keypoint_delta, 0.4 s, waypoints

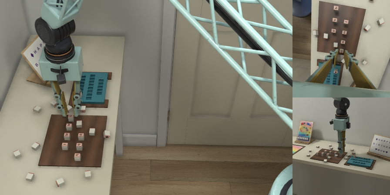R -251 977 941, 0 100 0, -100 0 1, 27. Base. Camera 1035, 1 70 71, 100 -1 0

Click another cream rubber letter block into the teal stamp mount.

R500517501504501498495501498 B500500500
